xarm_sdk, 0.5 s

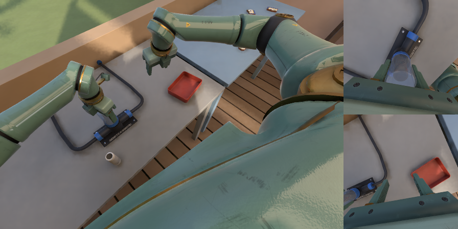R 521 -264 950, 33 -2 -94, -4 -100 1, 66. L 496 -2 865, 0 1 -100, -91 -41 0, 54. Base. Camera 115 -39 1373, 40 -29 -87, -59 -81 0
right.set_servo_cartesian([520.8, -263.7, 949.8, 179.6, -19.3, -2.4])
right.set_gripper_position(510)
left.set_servo_cartesian([495.7, -2.5, 864.5, -179.8, 0.6, -65.7])
left.set_gripper_position(420)
base.move(0.0, 0.0, 0.0)

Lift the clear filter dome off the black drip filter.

left.set_servo_cartesian([495.8, -3.5, 864.5, -179.9, -0.4, -128.8])
left.set_gripper_position(559)
